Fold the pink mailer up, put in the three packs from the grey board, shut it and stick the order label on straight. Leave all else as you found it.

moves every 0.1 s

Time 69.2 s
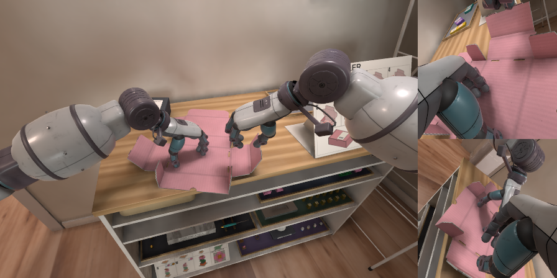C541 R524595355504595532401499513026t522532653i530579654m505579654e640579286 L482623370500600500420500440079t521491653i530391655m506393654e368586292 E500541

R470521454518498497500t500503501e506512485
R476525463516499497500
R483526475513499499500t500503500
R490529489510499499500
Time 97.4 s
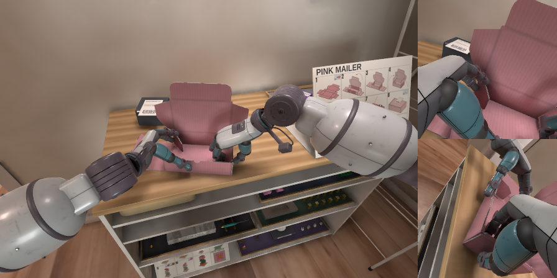C541 R516619364502598521401500510024t522539652i530584654m505583654e633581292 L474615369568562539544509411119t520515651i536374654m506373655e358608258 E500541

hold
hold
R500501502500500500500 L500501502500500500500
hold
hold
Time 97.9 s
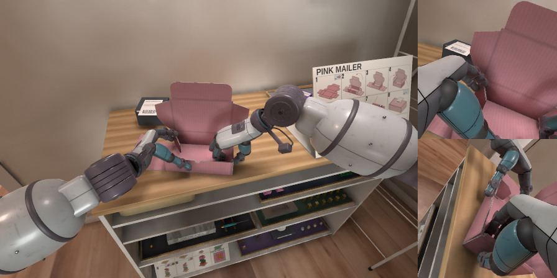C541 R516619364502598521401500510023t522539652i530583654m505582654e633581292 L474614369568561541544511411119t521515651i532376654m506373655e358608257 E500541

Rt500502499i500497500m501498500
Rt500503499 L501504500
R501502500t500504499i500496500 L501505500496500500500
R501503499t500505499i500496499m500497499 L502509499493499500500
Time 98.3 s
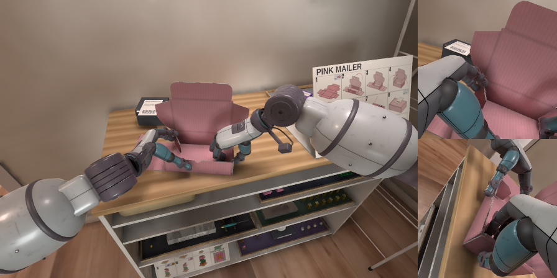C541 R516619364502598521401500510022t522539652i530582654m506581654e633581292 L474614369568561541544511411119t520515651i532376654m506373655e358608257 E500541

R501504499499500500500t500506499i500495499 L502512498492499500500
R501506499t501507498i500494498m500496499 L502512498493499499500
R501507499t502507498
Rt502507498i500493498m500496499
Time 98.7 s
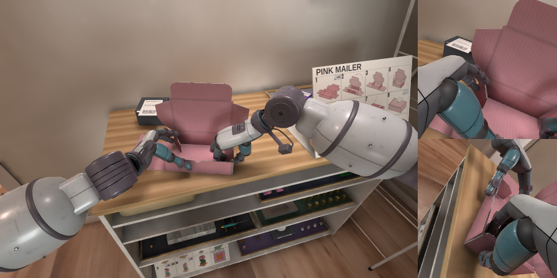C541 R516620364502598521401500511019t521542651i529581654m506580654e633581292 L474615369568562539545507411119t521513652i537373653m506373655e358608258 E500541

Rt502508498m500496499 L502511501495500500500
Ri500493499
Rt503509498i500492499m500496499
R500505500t503510497i500492498m500495499
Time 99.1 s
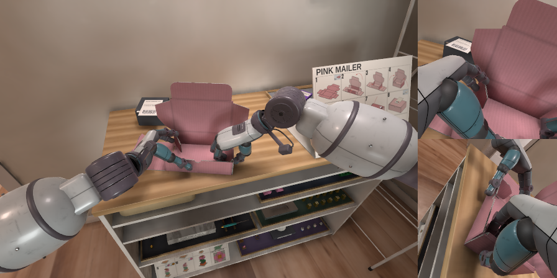C541 R516620364502598521401500511017t521542651i529580654m506580654e633581291 L474615369568562539545508411119t521513652i537373653m506373655e358608258 E500541

Rt503512497i500491498
hold
Rt504513496i500490497m501494498
Rt504514496i500489497m501493498
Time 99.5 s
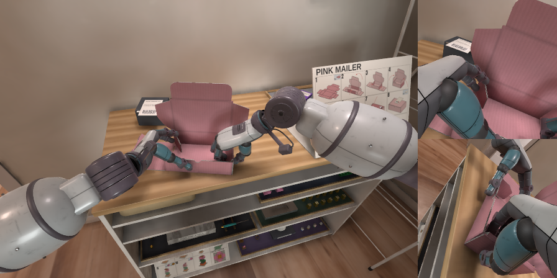C541 R516620364502598521401500511016t521543651i529580654m505579654e633581292 L474615369568562539545508411119t521513652i537373653m506373655e358608258 E500541

Rt504515496i500488497 L501510501
Rt504516495 L499505500
Rt504517494i500487496m500493497 L497498500
Rt504518494i500487496m500492497 L495493499
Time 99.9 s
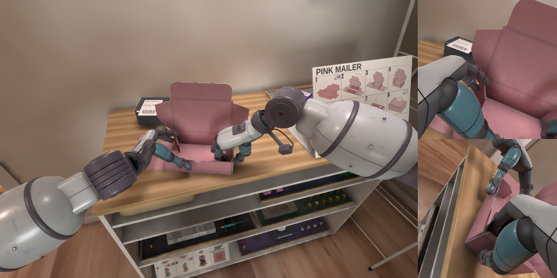C541 R516620364502598521401500511014t521544651i529578654m506578654e633581291 L474614368567563539545507411119t521513652i535374654m506373655e357607258 E500541

L495487499i495502501e492485506
Rt504519493i500486495m500492497 L498473497497502501500i498503501
L502458496498504503500t500498501m500501500
Rt505521493i500485495m500492497 L506459497499508507500t500490503i500509501m500504500
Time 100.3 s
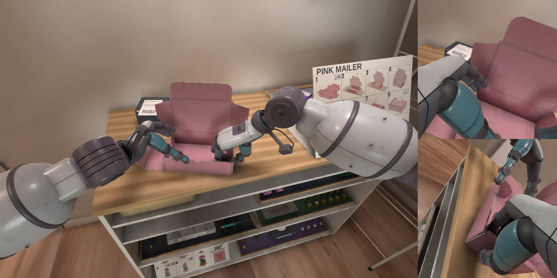C541 R517620364503598521401500511013t521545651i529578654m505577654e633581291 L473604367567565535543505410116t521512652i530378655m506373655e355601262 E500541

L507471499500512510500t500489503i500509501m500505500
Rt505522493i500484495m501491497 L506483502501515512500t500499500i500498499m500500499
L505488502501516513500t500501499i500497499m500502500e494472516
Rt505523491i500483494m501490496 L504490502501516513500t500499499i500500499m500505500
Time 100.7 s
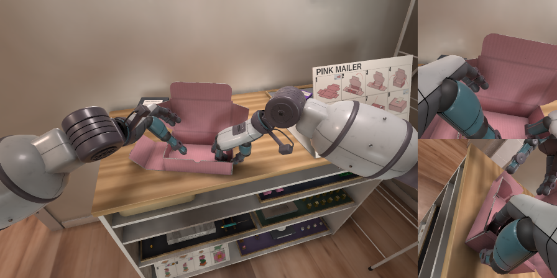C541 R517620364503598521401500511012t521545651i529577654m506577654e633581291 L475596366562575524524511404106t522506654i530381655m506376654e353591269 E500541

L505491503500516513500t500493499i500507499m500509500
L506493503500516513500t500490500i500510500m500510500
L506493503501516513500t500490500i500510500m500510500
L506494502501516513500t500490500i500511500m500511500
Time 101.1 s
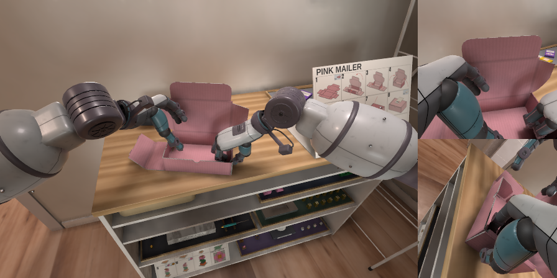C541 R517620364503598520401500511010t522547651i530577654m506577654e633581291 L477593367553584513503514401089t522497654i530390654m506386654e354583276 E500541

Rt505520493 L506494502501515512500t500490500i500511500m500511500
L506495503500515512500t500491500i500511500m500511500
L507496503500516513500t500491500i500505500m500511500
L508496503501516513500t500491500i500504500m500505500
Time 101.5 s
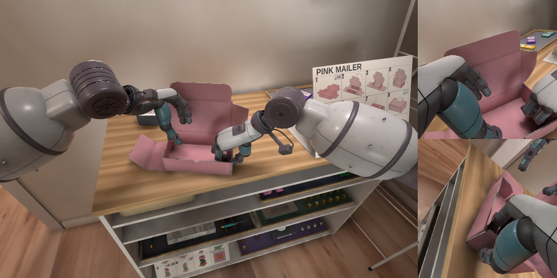C541 R517620364503598521401500511010t522547651i530577654m506577654e633581291 L479591367539592504480513403063t522486654i530404655m506400654e357577284 E500541

L509496502501516512500t500493500i500502500m500505500
L510497503500516512500t500492499i500509499m500504499
L511497503500516512500t500501500i500501500m500501500e514485522
L511498504500516511500t499500500m500501500
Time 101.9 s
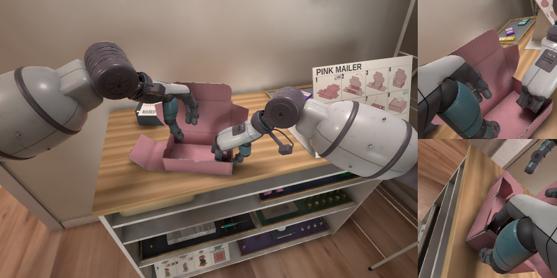C541 R517620364503598520401501511010t522546651i530577654m506577654e633581291 L482590368523597498457509410047t522476653i530410654m506407654e362572292 E500541

L512498504501517511500t499500500i500500501
L513500504500517511500t500495500i500504500m500504500
L514500504500517510500t500495500i500505500m500505500
L515501504500517510500t500495500i500506500
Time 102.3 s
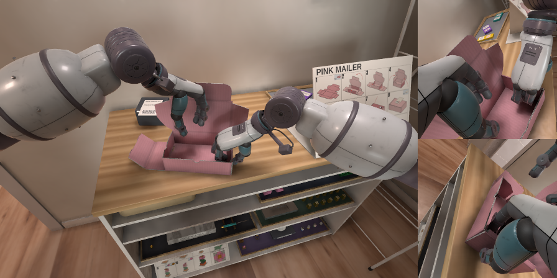C541 R516620364503598520401501511010t522547651i530577654m506577654e633581291 L487590369505600495434500425043t521474653i530412655m506410654e369568301 E500541

L517501504500518510500t500496500i500505500m500505500
L518502505500518510500t500496500i500505500m500504500
L519503505499518509500t500496500i500506500m500505500
L520503506499518508500t500495500i500505500m500504500
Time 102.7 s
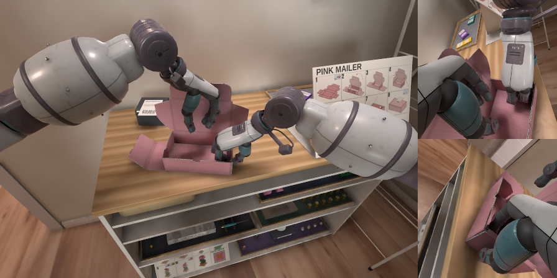C541 R516620364503598520401500511010t522547651i530577654m506577654e633581291 L493590371491599496418490444032t521470653i530418655m506415654e379565309 E500541

L522505506499518508500t500495500i500506500m500504500
L523506507499518508500t500495500i500506500m500504500
L524506507498518508500t500495500i500506500m500504500e533490520
L524507507498518508500t500495500i500506500m500504500
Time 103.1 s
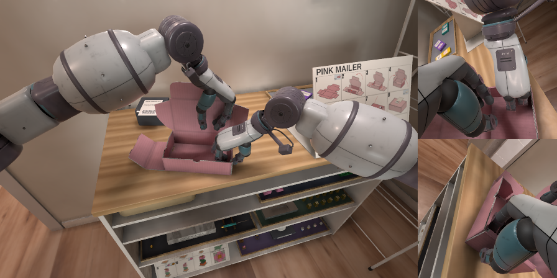C541 R517620364503598520401501511010t522547651i530577654m506577654e633581291 L501592373479598498408479466020t521464653i530425655m506420654e392562317 E500541

L525506507498518507500t500495500i500506500m500505500
L525507507498519507500t500495500i500506500m500505500
L525507507498519507500t500495500i500506500m500505500
L525510506499518507500t500495500i500505500m500505500
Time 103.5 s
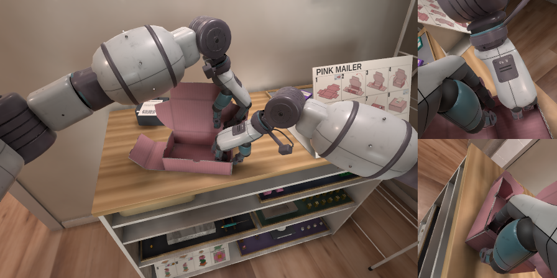C541 R517620364503598520401501511010t522547651i530577654m506577654e633581291 L511595376469595502405469492008t522458654i530432655m506426654e407559324 E500541

L523515506499517507500t500495499m500505500
L517521504499512505500t500495500m500505500
L511525502499506502500t500495500m500505500
Rt506519493i499482493m500489495 L504519500m500505500
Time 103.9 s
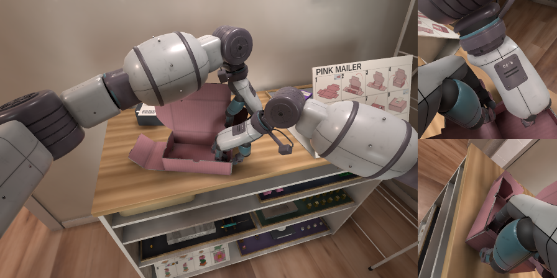C541 R516620364503598520401500511010t522547651i530577654m506577654e633581291 L518602378463593506408463508000t522452654i530435655m506432654e418561327 E500541

L501509500t500497499i500502499m500501500
Lt501488496i500509496m500503498
Lt501483494i499512495m500505498
Lt501491497i499506497m500502499
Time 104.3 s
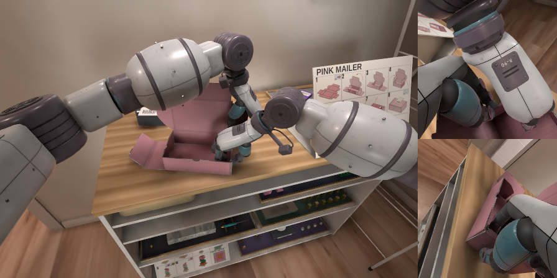C541 R516620364503598520401500510009t522547651i529577654m505576654e633581291 L518604378463593506407463508000t521449653i530436655m506436653e418562327 E500541

Lt500498500i499502499m500498501
Lt501500500i500502500m500498501
L499499499i501502499
L499498498t501499499e498494501
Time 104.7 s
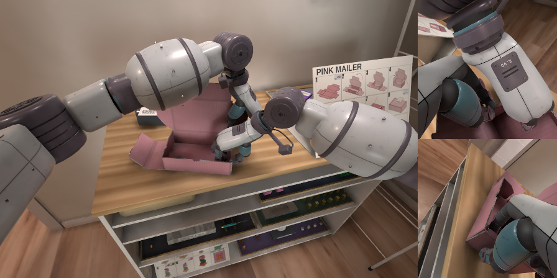C541 R516620364503598520401500510009t522547651i529577654m505576654e633581291 L518604378464593506407463508000t521450653i530435655m506435654e418562327 E500541

Li500502499e497496500
hold
hold
hold
L500505502501500500500
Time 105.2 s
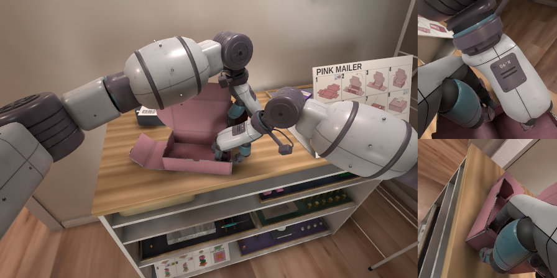C541 R516620364503598520401500510009t522547651i529577654m505576653e633581291 L518603377464593506407463508000t521450653i530435655m506435654e418561327 E500541

L500509504
L500512504502501501500
L499513505
L497516504
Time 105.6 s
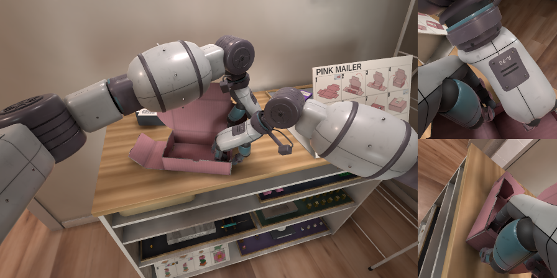C541 R516620364503598520401500510009t522547651i529576654m505576653e633581291 L518606378462592509408461508000t521450653i530435655m506435654e418562327 E500541

Rt505518493 L495517503i500503499
Rt505518494i501481493m501489495 L494519502i500501500
L493523502
L493527503t501496499i500498501
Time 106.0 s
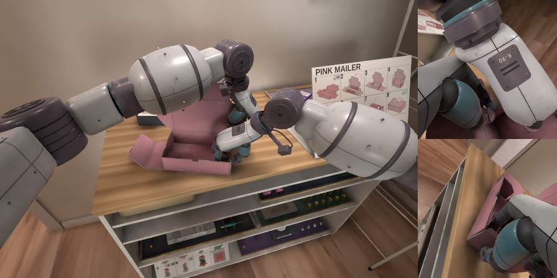C541 R516621364502598521401500510007t522549650i530576654m506576653e633582292 L519608379463592509408462508000t520453653i530440653m506438652e418563328 E500541

Rt504513496i499486495m500491497 L492529503t502490497i500499500m500498501
Rt501504499i499495499m500497499 L491529503t502490498i500500501m500497502
Rt500499500i499500500m500500499 L489527503
Ri500500499
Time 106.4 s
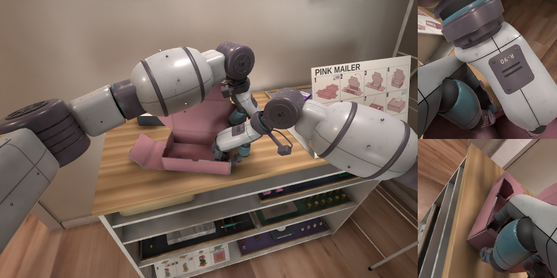C541 R516621365502598521401500511009t522548651i530577654m505577654e633582292 L520609379463593509408463508000t519458654i529447651m506436654e419564328 E500541

Rt501499499i500500499m500500499
Lt504485497i500496502
Lt504484496m500500499
Li500497501m500501499
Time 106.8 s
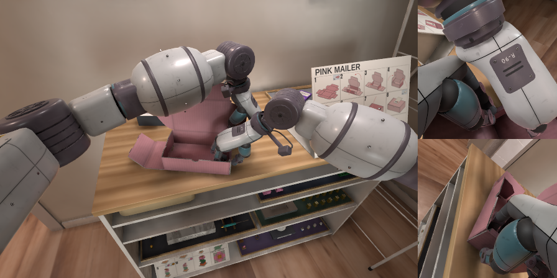C541 R516621364502598521401500511012t522547650i530579654m505579654e633582292 L520609379463592509408462508000t518458655i529448651m506436654e419564328 E500541

Ri501499500 Lt504483495
Lt504482495i500498501
Ri501499500 Lt504481495
Lt505480495i500498501m500501500
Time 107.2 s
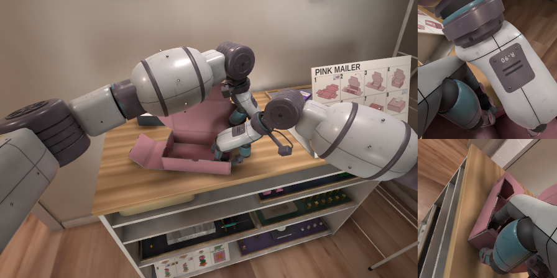C541 R516621364502598521401500510012t522547650i531579654m505578654e633582292 L520609379463593509408462508000t518458655i529449651m506437653e419564328 E500541

Ri500498500 Lt505479494i500499500
Rm501499500 Lt505478494
R498502504i499498499 Lt505477493i500501499m500501499
hold
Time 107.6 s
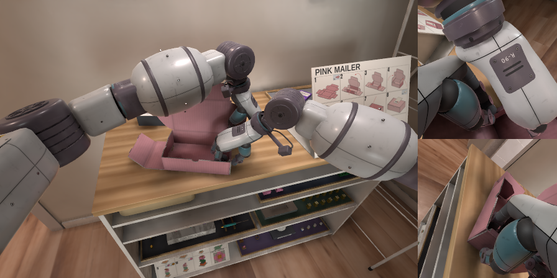C541 R516621364502598521401500510011t522547650i531578654m506578654e633582292 L520609379463593509408462508000t518457654i529447651m506438653e419564328 E500541

R498502504 Lt505482495i500499501m499500500
Lm500499501
Rt499500501
Rm499499500 Lt505481495i500499500
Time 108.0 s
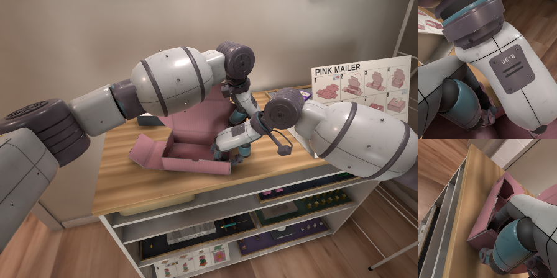C541 R516621364502598521401500510012t523546650i530578653m506578654e632582292 L520609379463593509408462508000t518458654i529448651m506438653e419564328 E500541

Rt499497501i500503500m499503500 Lt505480494i500499500
Ri500504500 Lt505479494i500499500m500501499
Rt500497500m500503500 Lt505478493i500499500
Rt500499499i500502500 Lt505477493i501500500
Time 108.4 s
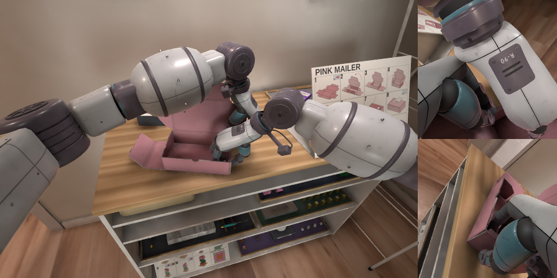C541 R516621364502598521401500510018t521543651i530582653m505581654e633582292 L520610379463592509408462508000t517458654i529449650m506438652e419564328 E500541

Lt506476493i500501500m500501500
Lt506475492
Ri500499500 Lt505474492i500502499m500501499
Li500503498m500501499
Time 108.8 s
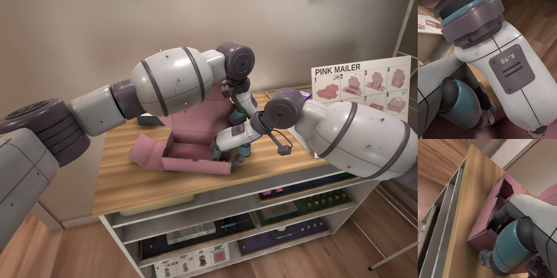C541 R516620364502598521401500510019t522543650i530583654m505582654e632582292 L520609379463593509408462508000t518457654i529448651m506439652e419564328 E500541

Lt506473491i500504498m500502499
Rm500500499 Lt506472491
Ri500499500 Lt506471490i499506497
Lt506471490i499507497
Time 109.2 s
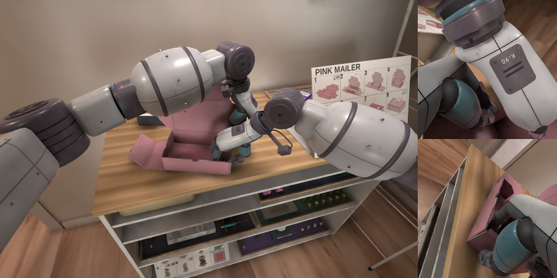C541 R516621364502598521401500510019t522543650i530582654m505582653e633582292 L520609379463593509408462507000t518456654i530447651m506440652e419564328 E500541

Ri500498500 Lt506470489m500501499
hold
Lt507468488i499508496m500502499
R500503503m500499500
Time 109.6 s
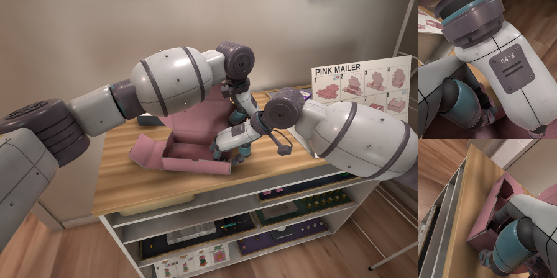C541 R516621364502598521401500510018t522543650i530581654m506582653e633582292 L520609380463592509408462507000t518456654i530448651m506439651e419564328 E500541

Lt507466487i499509495m500503498
R500503503m500499501
Lt507465486m500504498
Ri500497499m500499500
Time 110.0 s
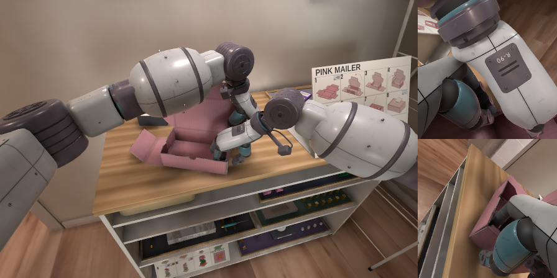C541 R516621364502598521401500511019t522543650i530583654m505582654e633582292 L519609379463592510408462508000t516456654i529448651m506441650e419564328 E500541

Ri500497499 Lt509464486i500510495
hold
Ri500497500 L491525505t509463485i500511494m500502499
R498503505500502500500 L492519504501501499500t508467488i500508496m500501500
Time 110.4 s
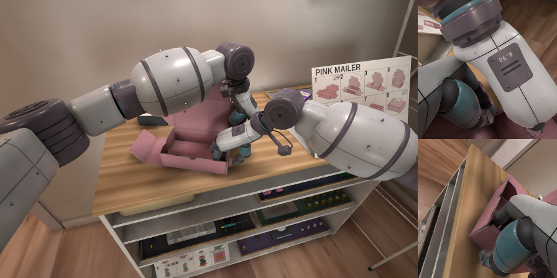C541 R516621364502598521401500510018t522543650i530582654m505581654e633582292 L519609379463592509408462509000t516456654i529448651m506441650e419564328 E500541

R495503507500504500500 L494513503500504499500t508472490i500505497m500499501
R494504507499505500500 L495507503500505500500t507477493i500503499m500498502
R494503506499505500500t500493503i500501500m500500501 L496500503500505500500t507477493e497495500
R497502504500504500500t500496503m500497501 L494490503t506483495i500502499m500498501
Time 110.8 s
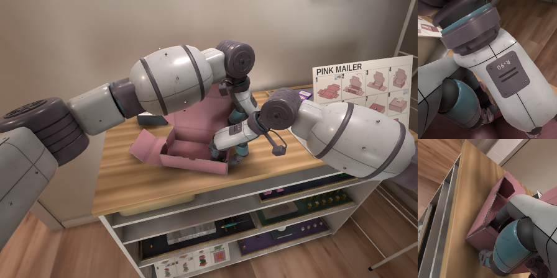C541 R514621365503598520401500516019t522541651i530580654m505581654e632582292 L519608378463592511409462514000t517453653i529445652m506439652e419563327 E500541

Rt500498502i500502501m500496501 L493481503500502499500t505488497i500501500m500498502
R500501500t500503500m501500500 L494482501t505493499i501496501m500497502
Rt500505500i500501500m500502500 Lt505492498i500495501m500498501
Rt500504499i500496499m500497499 Lt505493498i500496500
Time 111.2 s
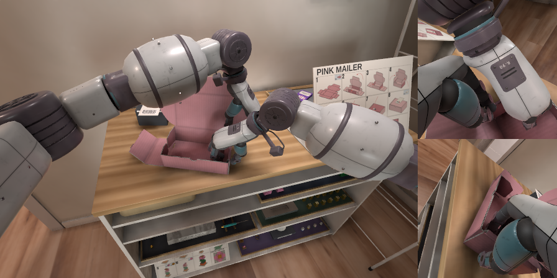C541 R514621366504598520402500518021t522540653i530582655m506580655e631582292 L517603379464593512409462515000t517451653i530441653m506436654e417560327 E500541

Rt501514496i499489497m500491498 L501502500t505492498i500499500m500501500
Rt503524491i499482495m501487496 Lt505488497i500503499m500502499
Rt503527489i500482494m501488495 Lt505488496i500504499m500503499
Ri500484495m500489496 Lt504492497i500502499m500502499
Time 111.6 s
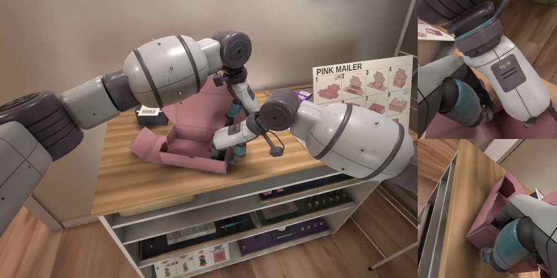C541 R514621365504598520402500518005t522549651i530575653m506574653e631582292 L517603379464593512409462515000t518449653i530439654m506436654e417560327 E500541

R500500498t502521492i500485495 Lt504498499i500498500m500499500
R501499497 L500501499
Rt502522491i499485494m501490495 Lt503497499i500498501
R500500499i499484494m501489495 Lm500501500
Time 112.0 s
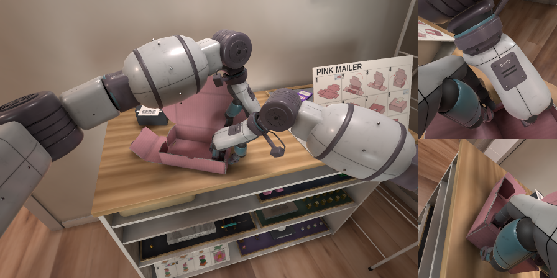C541 R514621365504598520402500518004t522550651i530574653m505573654e632582292 L517603379464593512409462516000t518450653i530437654m506435654e417560327 E500541

L500501500m500501500
hold
hold
L499504501500501500500
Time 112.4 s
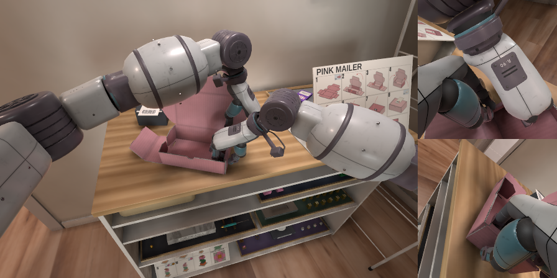C541 R514621365504598520402500518004t522549651i529574653m506573654e632582292 L517603379464593512409462516000t519450652i530437654m506435654e417560327 E500541

L498508501500502500500
L497511502500502500500
L497510502500502500500
L497510501500502500500
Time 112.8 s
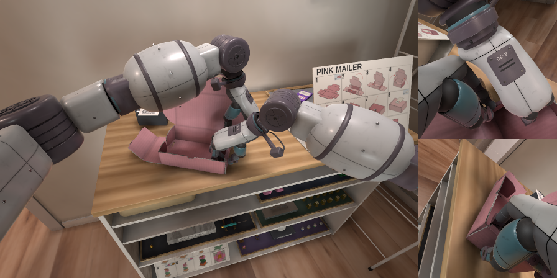C541 R514621365504598520402500518004t522550651i529574653m506573654e632583292 L516606379465593513409463518000t519450652i530437654m506435654e417562327 E500541

L497512500
L496515501
R501498500 L495518502t502497499
L495521503i501497501
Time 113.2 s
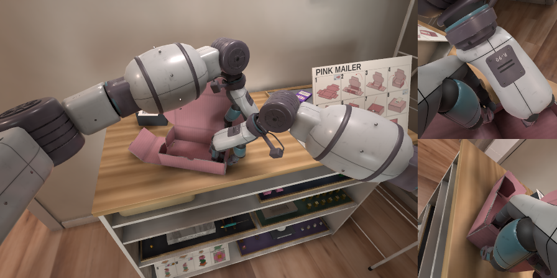C541 R514622365504598520402500518003t521550651i529574654m506574654e631583292 L517607379465593513409463519000t518452653i530441653m506436654e417563327 E500541

L494524503t502497499
Rt503520492i500483493m501488494 L493526503i501494502
Rt502515494i500487495m501490496 L492528503i501493503
Rt501505499i500495499m500497499 L490527504i501490504
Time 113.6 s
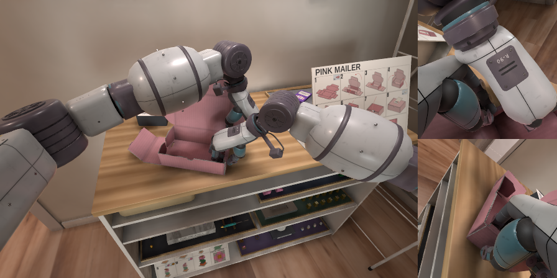C541 R514622365503598520402500518004t521551651i529575654m506574654e631583293 L518609379465593513409463519000t517455653i530447649m506436654e418564327 E500541

Rt500499500i499500500m499500500 Lt504491498i501494504
Ri500500499 Li501494504
Rt500499500i500500499m500499499 Lt505489498
Rt500498500m501499498 L489524505
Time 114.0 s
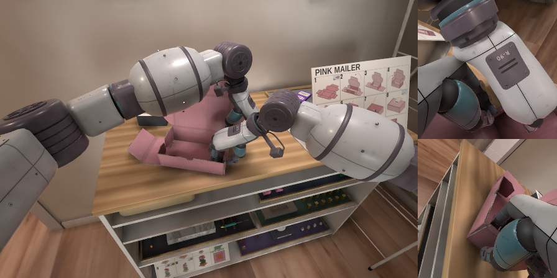C541 R514621365504598520402500518008t521550651i529578654m505578656e631583293 L518609379464592513409462519000t516457654i529450649m506436654e418564328 E500541

Rt500496500i500501499m501500498
Rm501501498 Li500493504
hold
Lt506487498i500493504
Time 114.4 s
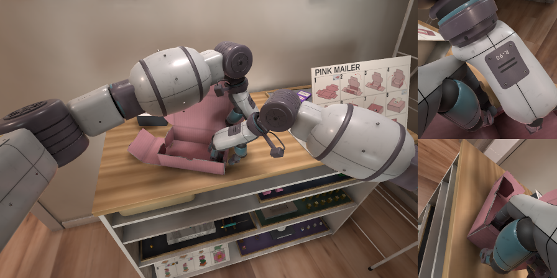C541 R514621365504598521402500518014t521546651i529580653m506580654e631583293 L518609379464592513409462519000t516457654i529451649m506436654e418564328 E500541

Ri500499500m500499499
Rm500498500 Lt506486497
hold
Ri500498500
Rm499498500
hold
L491525505
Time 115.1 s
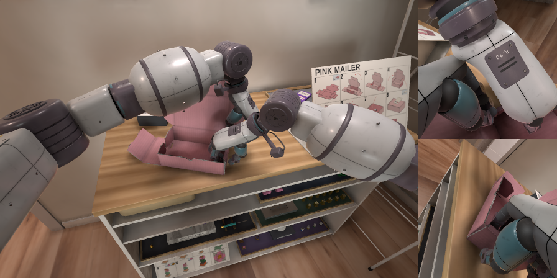C541 R514621365504598521402500518013t521546651i529580654m505579654e631583293 L518609379464592513409462519000t516458654i529452649m506436654e418564328 E500541

L494526504
L495528504
R499502504 L495528504e493510496
Rm501499499 L494529504
